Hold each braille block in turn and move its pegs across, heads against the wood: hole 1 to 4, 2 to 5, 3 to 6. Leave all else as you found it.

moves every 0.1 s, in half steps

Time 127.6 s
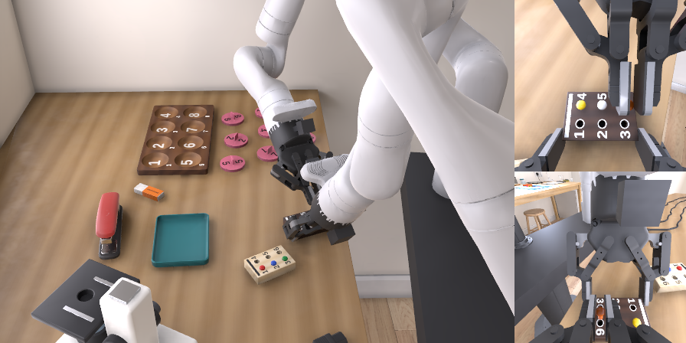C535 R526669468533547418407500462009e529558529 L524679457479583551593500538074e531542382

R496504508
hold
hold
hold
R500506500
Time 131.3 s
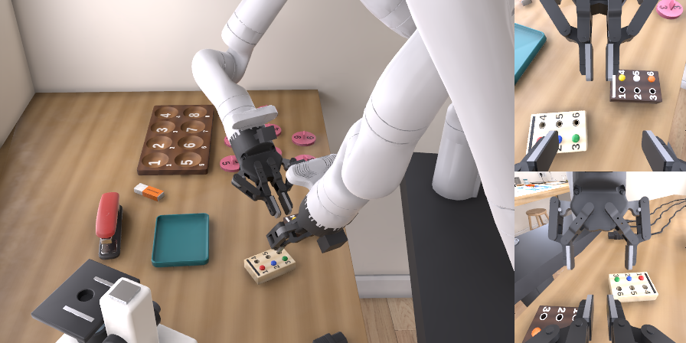C535 R507666455538547421410500457015e523563521 L515669439477585547590500543085e541532366

R418498444500490500500e460552455 L455496421497490497500
R438508456498492501500e465552468 L466510440495492498500
R460520472498494501500 L478520463497494499500
R483516487 L491516482497496499500
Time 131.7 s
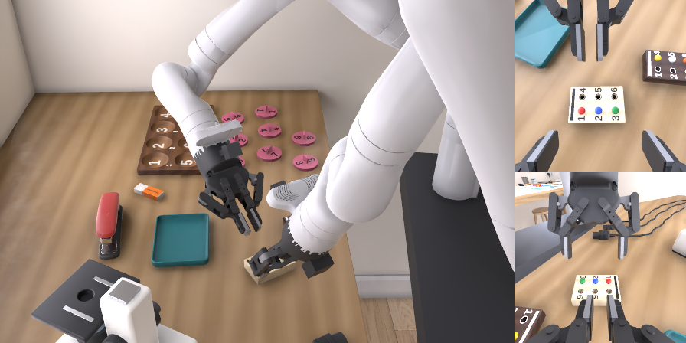C535 R495668447544547423413500451015e516574513 L509671427476587544588500548085e538532357

R494506496
L501498504
L497500499
hold
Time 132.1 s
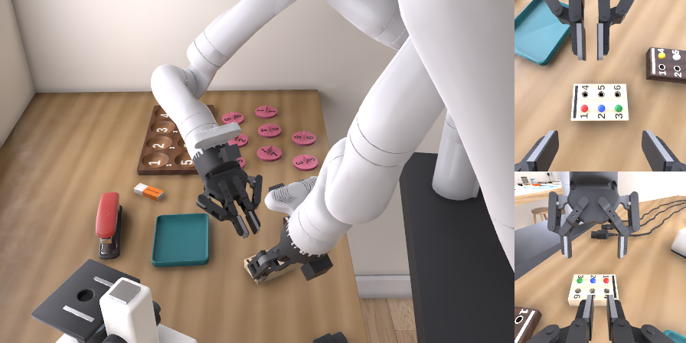C535 R495668447543547423413500451015e515575512 L509671427476587543588500548085e538532357

hold
hold
L496510508
L494520513
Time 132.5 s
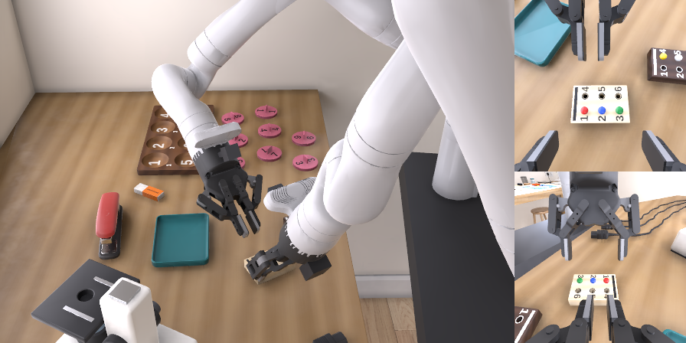C535 R494668447543547423413500451015e515574513 L508673428476587543588500548085e537533358

L492528513
L492526513
L494524513
L495518510
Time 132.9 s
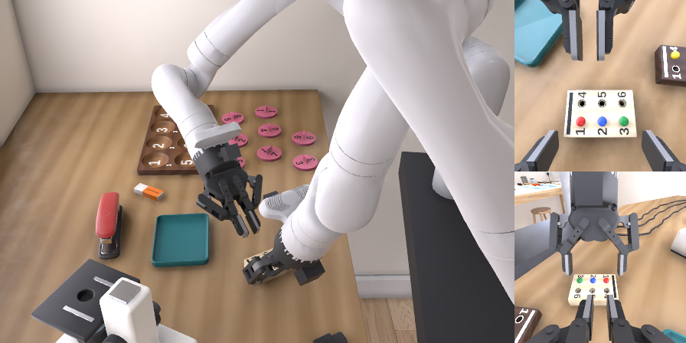C535 R495668447543547423413500451015e515574513 L506678430476587543588500548085e530537362

L498510505
hold
hold
L500500500500500500460
L500500500500500500460
L500500500500500500460
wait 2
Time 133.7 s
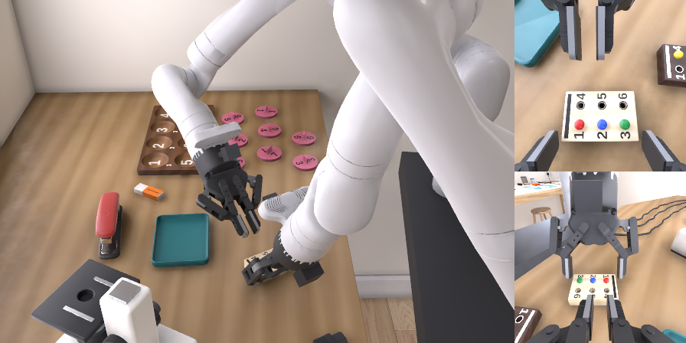C535 R494668447543547423413500451015e515574513 L506679431476587543588500548085e528538363

hold
hold
L500500500500500500460
L500500500500500500490
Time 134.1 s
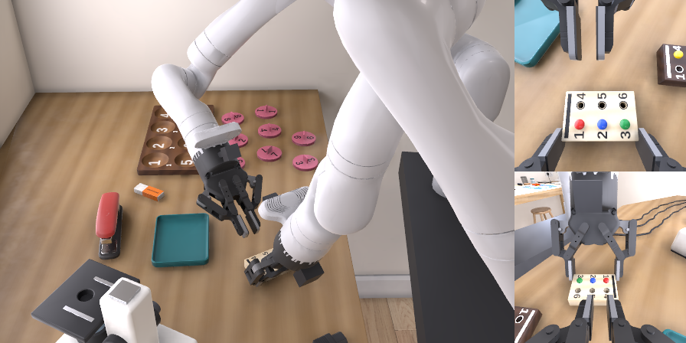C535 R495668447543547423413500451015e515574513 L506679431476587543588500548074e528538363

L500500500500500500490
L500500500500500500490
L500504500
L500508500
L499510498
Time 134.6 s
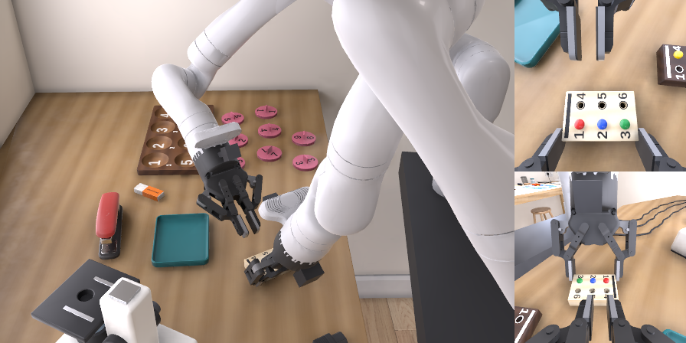C535 R495668447543547423413500451015e515574513 L506679431476587544588500548074e528539362

hold
hold
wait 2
R505502485
R510506469
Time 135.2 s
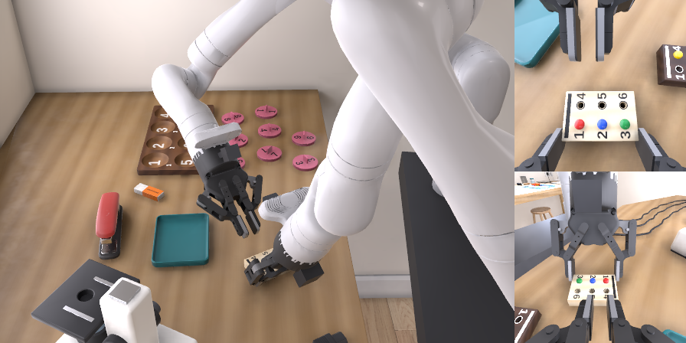C535 R495668446543547423412500452015e515574512 L506679431476587544588500548074e528539362

R517508453
R517512452
R517510452
R515510459
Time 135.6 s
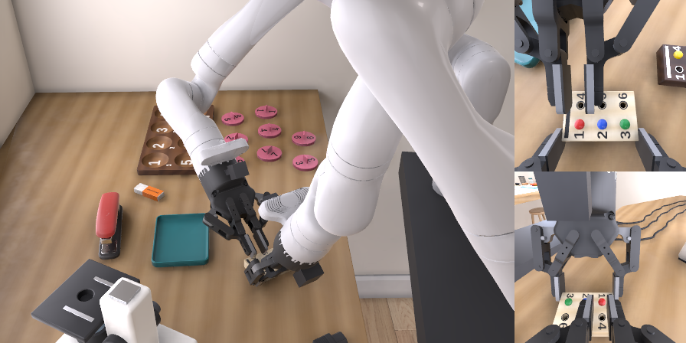C535 R498670436543547423413500451015e515574507 L506679431476587544588500548074e528539362

R510512475
R504512492
R498512501
R498510501
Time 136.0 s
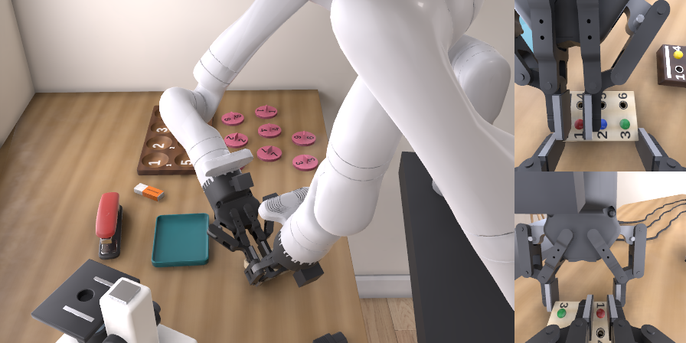C535 R500673432543547423413500451015e515575505 L506679431476587544588500548074e528539362

hold
hold
R500502500500500500485
hold
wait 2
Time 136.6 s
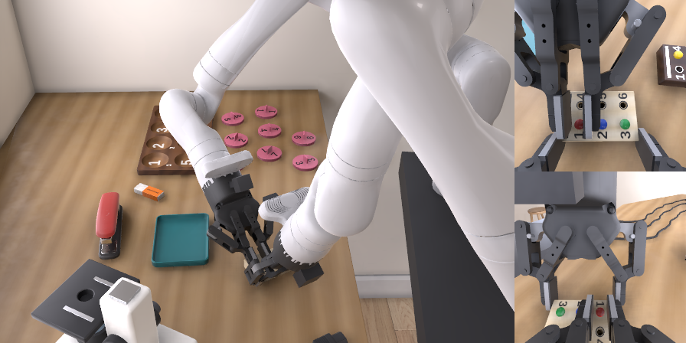C535 R500674432543547423413500451015e515576506 L506679431476587544588500548074e528539362

hold
hold
hold
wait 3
R500496500
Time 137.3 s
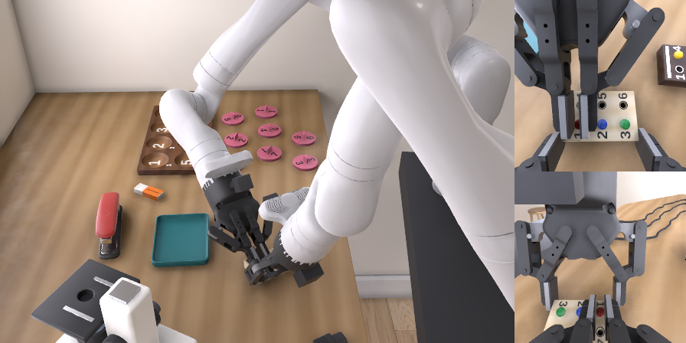C535 R500674432543547423413500451009e515576506 L506679431476587544588500548074e528539362

R500490500
R500480500
R498474501
R499478503
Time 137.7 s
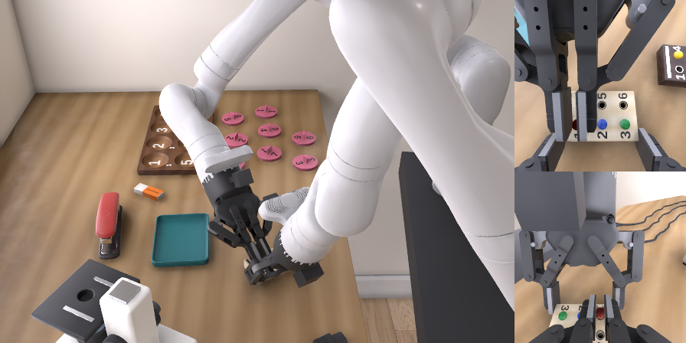C535 R500670432543547423413500451009e516573506 L506679431476586544588500548074e527539362

R498486505
R493494511e500500500
R489498517e498504501
R491504516
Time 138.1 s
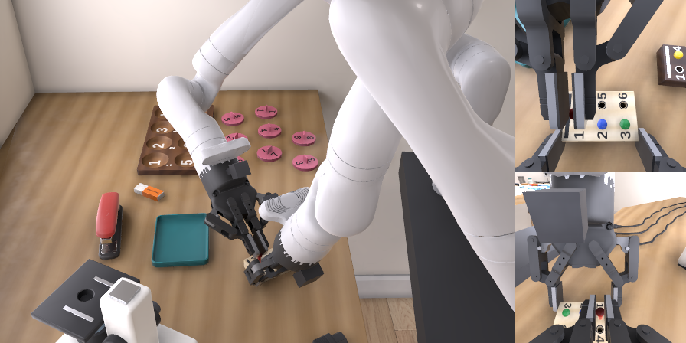C535 R498668435543547423413500451009e516573506 L506679431476586544588500548074e527539362

R492506513
R496504508
hold
hold
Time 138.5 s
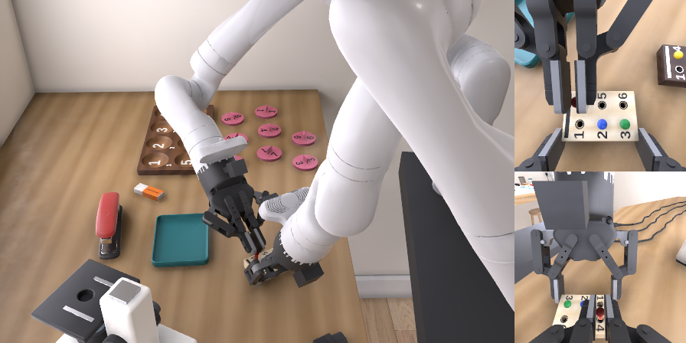C535 R497669437543547423413500451009e516574507 L506679431476586544588500548074e527539362

hold
R498506501
R498512501
R500516500
R500516500
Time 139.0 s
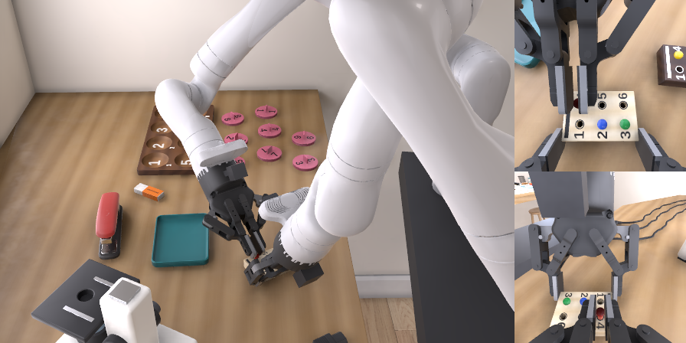C535 R497671437543547423413500451009e515575507 L506679431476586544588500548074e527539362

R498516501
R498514501
R500512500
R500508500500502500510
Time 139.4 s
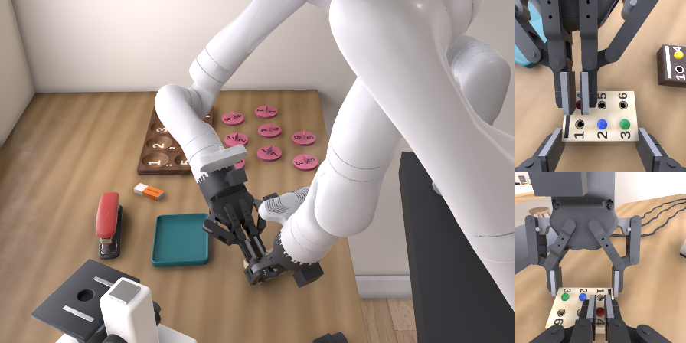C535 R497674437543547423413500451009e514577507 L506679431476586544588500548074e527539362

R500504500500502500506
hold
hold
hold
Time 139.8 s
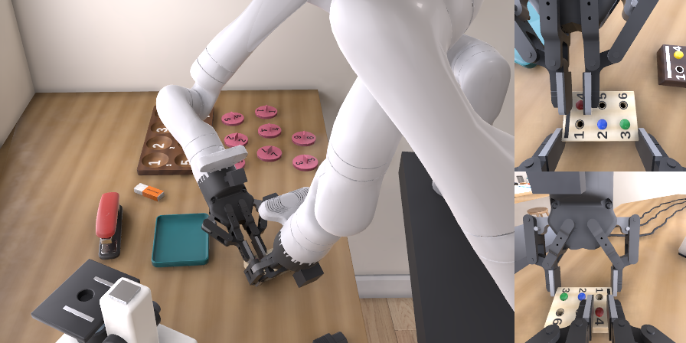C535 R497674437542546422412500452015e514577508 L506679431476587544588500548074e528539362

hold
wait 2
R501494502
R503486501
R514484497
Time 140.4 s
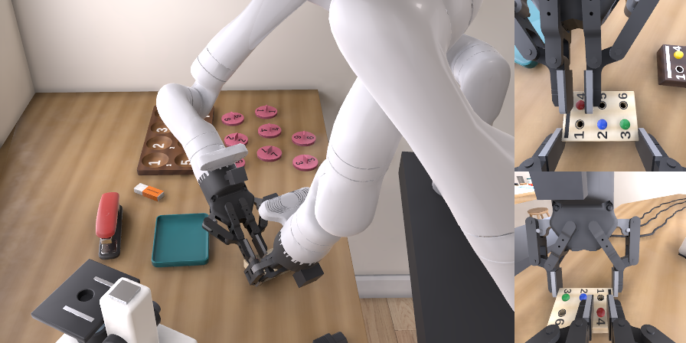C535 R497672437542547422412500452015e514576508 L506679431475586544588500548074e527539362

R527490492
R531498493
R530500494
R518508498
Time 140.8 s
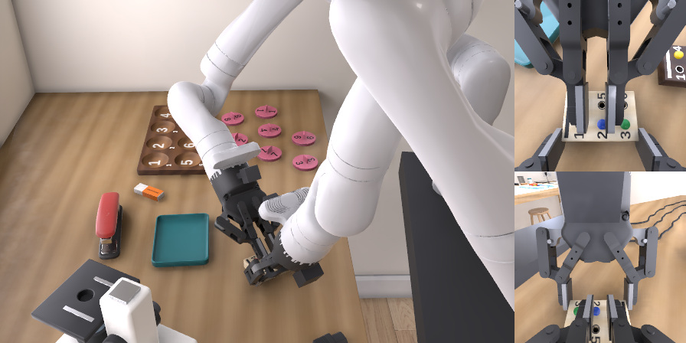C535 R504672435542547422412500452015e517572508 L506679431475586544588500548074e527539362

R506510498
R500512500
R500510500
hold
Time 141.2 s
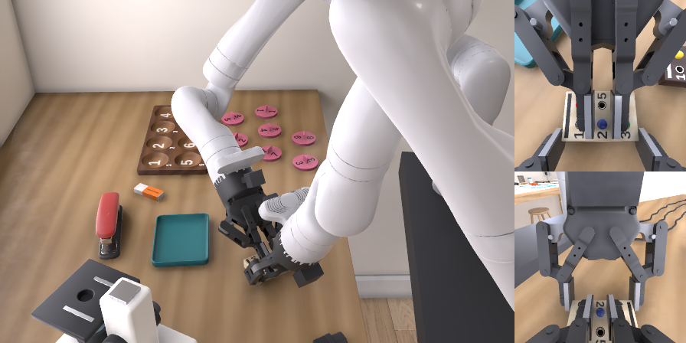C535 R504674435542547422412500452015e516573508 L506679431475586544588500548074e527539362

hold
R498502501502500499485
hold
hold
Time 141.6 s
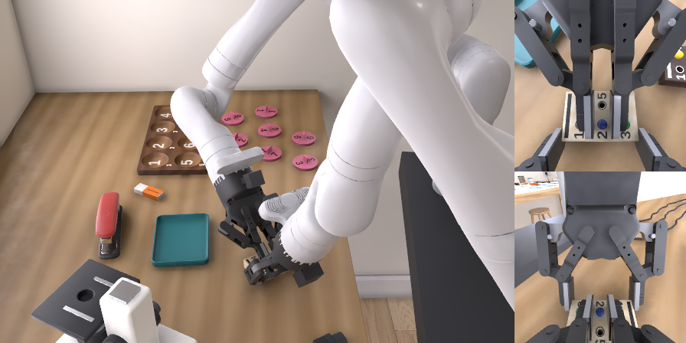C535 R504674435543547423412500452015e516573507 L506679431475587544588500548074e528539362

hold
R501502502500500500500
hold
hold
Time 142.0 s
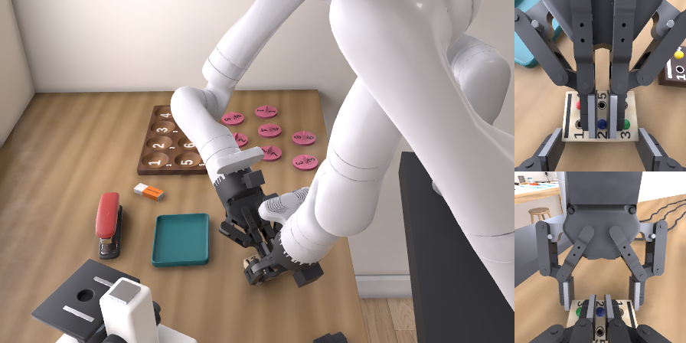C535 R504674435543547422412500452009e516573508 L506679431475587544588500548074e528539362

hold
R500496500
R500490500
R500480500
R500476500e511484494
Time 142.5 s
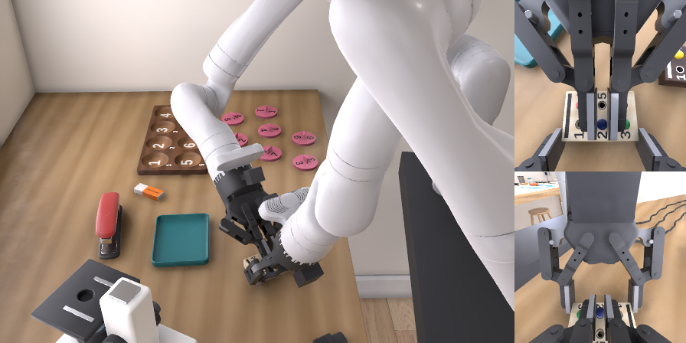C535 R504671435542547422412500452009e517572508 L506679431475586544588500548074e527539362

R499478503
R498486505
R493492511
R489498517
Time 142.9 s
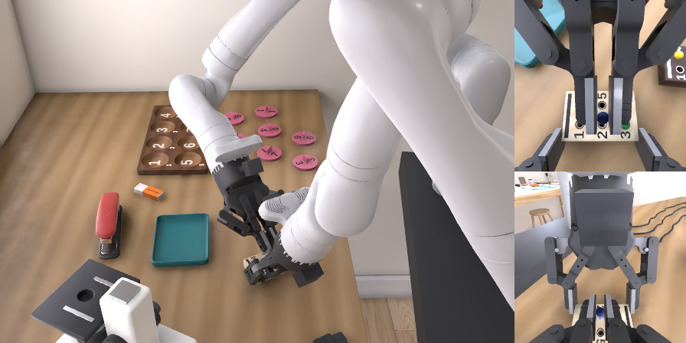C535 R503668437542547423412500452009e518569508 L506679431475586544588500548074e527539362

R490504519
R492508513
R498504505
hold
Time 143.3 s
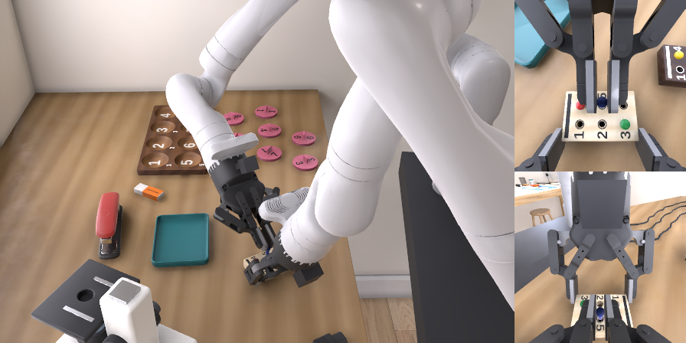C535 R502669439543547422412500452009e517571509 L506679431475586544588500548074e527539362

R500500500
hold
R500502500
R500506500
R500512500
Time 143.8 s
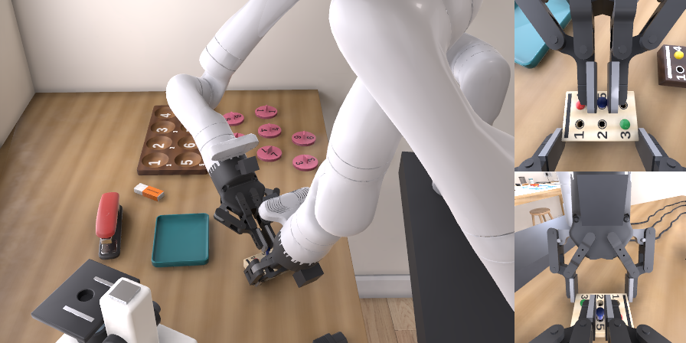C535 R502670439543547423412500452009e517571509 L506679431475586544588500548074e527539362

R498514501
R500516500
R500516500
R500516500
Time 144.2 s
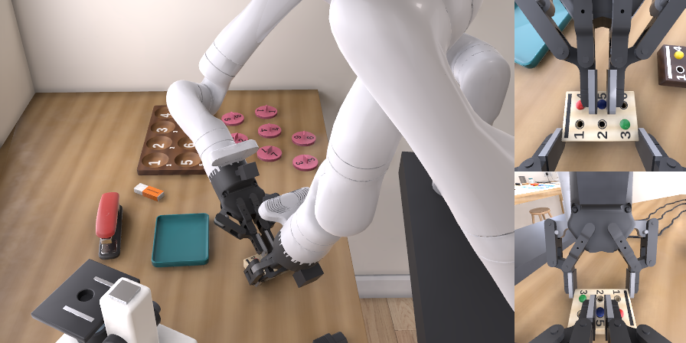C535 R502673439543547422412500452009e516573510 L506679431475586544588500548074e527539362

hold
R500508500500500500510
R500504500500500500506
hold
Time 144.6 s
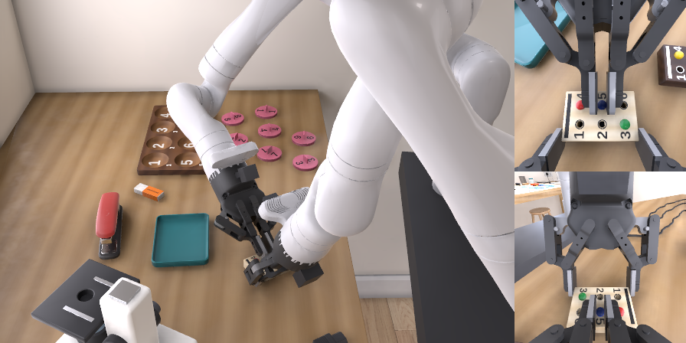C535 R502674439543546422412500452010e515574510 L506679431475586544588500548074e527539362

hold
hold
hold
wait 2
R501494502
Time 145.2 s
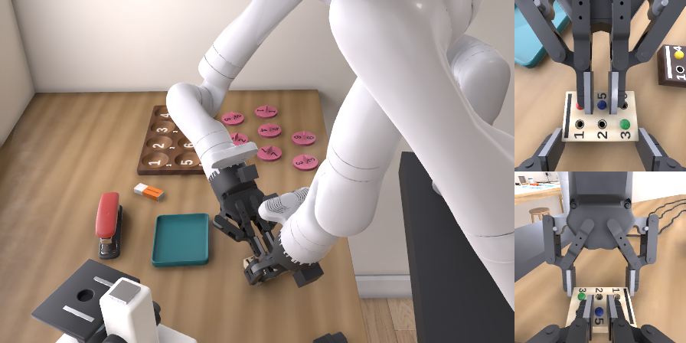C535 R502674439543546422412500452015e515574510 L506679431475586544588500548074e527539362

R503486501
R514484497
R528490494
R533498492e513480489
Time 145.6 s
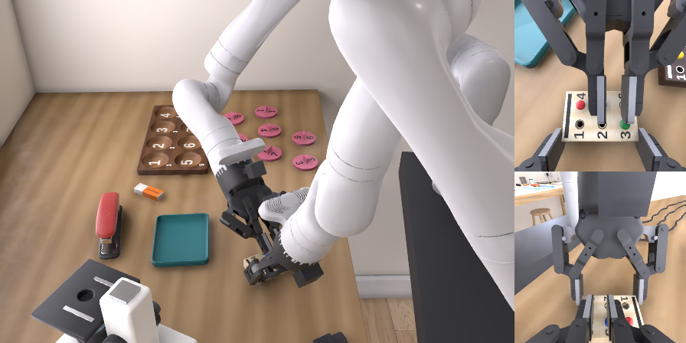C535 R506671439543546422412500452015e517571510 L506679431475586544588500548074e527539362

R530500494
R518508496
R504510499
R500512500
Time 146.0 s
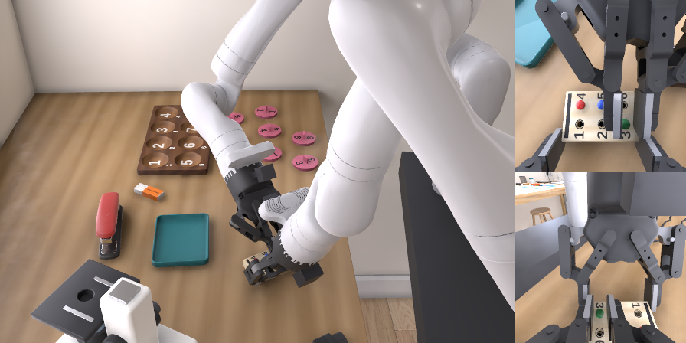C535 R509673438543547422412500452015e518570508 L506679431475586544588500548074e527539362

R500510500
R500506500
hold
R500502500502500499493
R500502500502500499493
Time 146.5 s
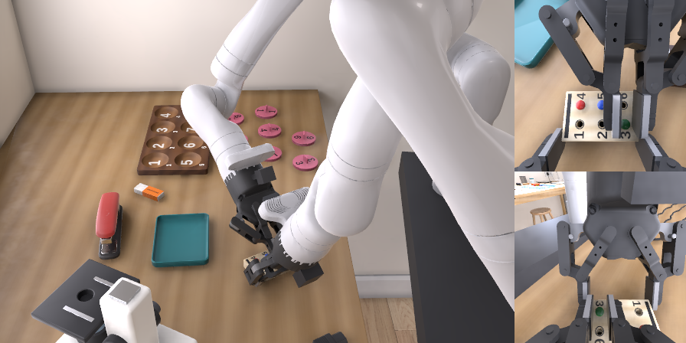C535 R509674438543547423412500452015e517571508 L506679431475587544588500548074e528539362

R500502500500500500485
hold
hold
hold
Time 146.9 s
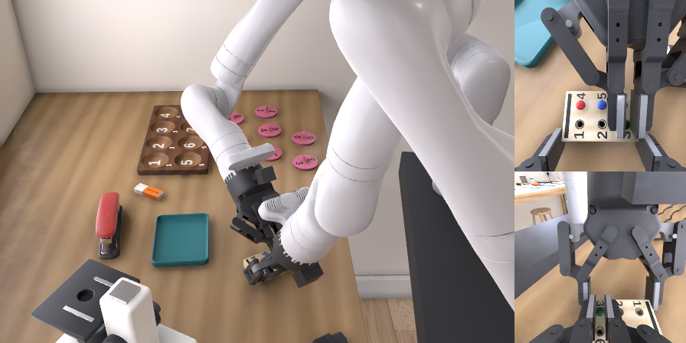C535 R509674438543547422412500452009e517571508 L506679431475586544588500548074e527539362

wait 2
R500496500
R500490500
R500480500
R500476500
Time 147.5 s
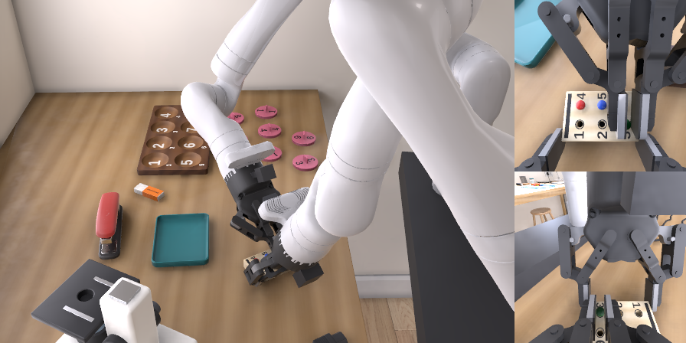C535 R509672438543547423412500452009e518569508 L506679431475586544588500548074e527539362

R499478503
R498486505
R493494511
R489498517
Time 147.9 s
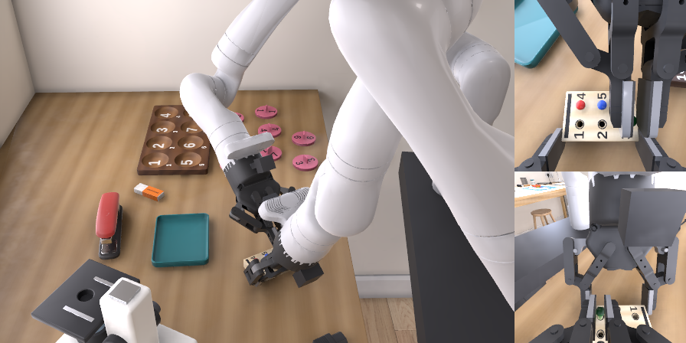C535 R509668439543547423412500452009e520567509 L506679431475586544588500548074e527539362

R490504519
R493506515
hold
R496502501
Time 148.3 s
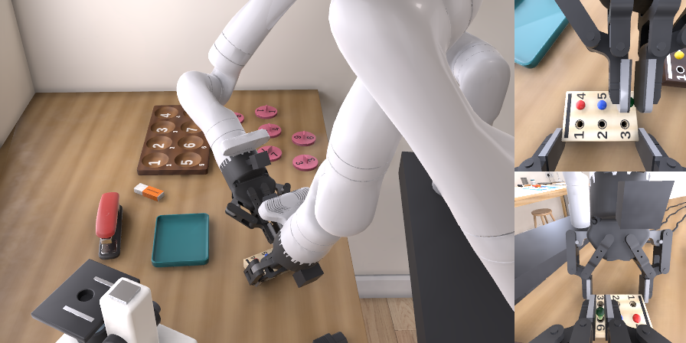C535 R507669442543547422412500452009e519568511 L506679431475586544588500548074e527539362

hold
hold
R502506499
R500510500
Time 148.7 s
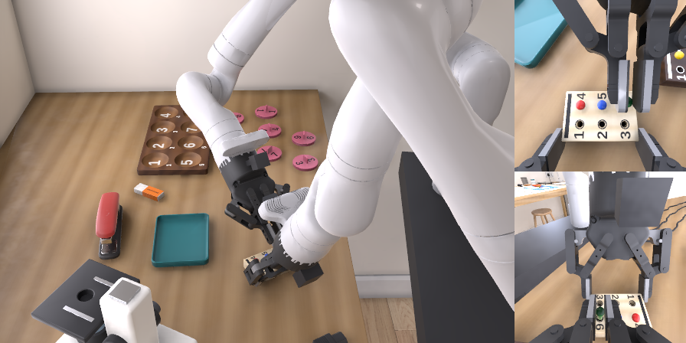C535 R507669442543547423412500452009e519569511 L506679431475586544588500548074e527539362

R500514500
R500516500
R500518500
R500516500
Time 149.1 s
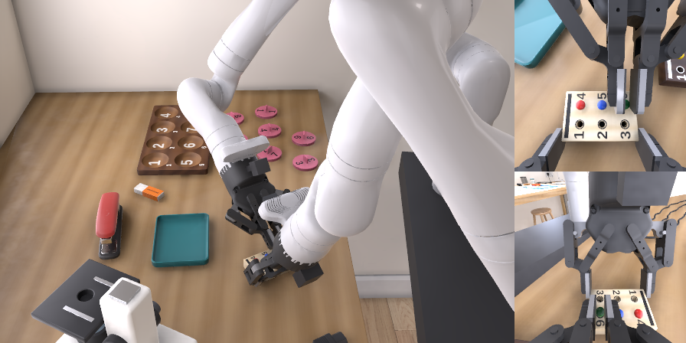C535 R507672442543546422412500452009e517571512 L506679431475586544588500548074e527539362

hold
R500506500502498499510
R500504500503498501506
hold
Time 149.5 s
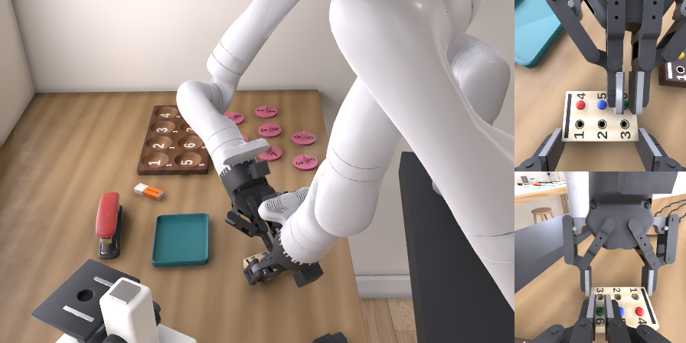C535 R507674442543547423413500451010e517572511 L506679431475586544588500548074e527539362

hold
hold
hold
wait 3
L502504499
